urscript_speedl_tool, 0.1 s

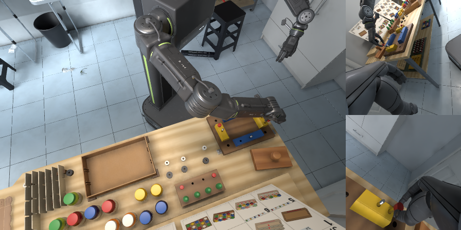R 451 789 363, 0 100 0, 97 0 23, 7, tips 13 24 104, 13 49 105, 6 38 53, -8 36 47, -18 35 43. L 586 770 738, 1 100 0, 44 -1 90, 50, tips 13 -8 105, 20 -71 105, 5 -70 106, -8 -34 55, -18 -33 50. Base. Camera 845, -1 90 44, 100 1 0

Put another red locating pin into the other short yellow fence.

speedl(in_tool([0.000, 0.001, 0.026, 0.00, 0.00, 0.00]), a=5) # right
rq_move(255) # right
set_thumb([0.000, 0.000, 0.000]) # right
set_index([0.000, 0.000, 0.000]) # right
set_middle([0.000, 0.000, 0.000]) # right
set_ring([0.000, 0.000, 0.000]) # right
set_little([0.000, 0.000, 0.000]) # right
speedl(in_tool([0.000, 0.000, 0.000, 0.00, 0.00, 0.00]), a=5) # left
rq_move(95) # left
set_thumb([0.000, 0.000, 0.000]) # left
set_index([0.000, 0.000, 0.000]) # left
set_middle([0.000, 0.000, 0.000]) # left
set_ring([0.000, 0.000, 0.000]) # left
set_little([0.000, 0.000, 0.000]) # left
set_base([0.000, 0.000, 0.00])
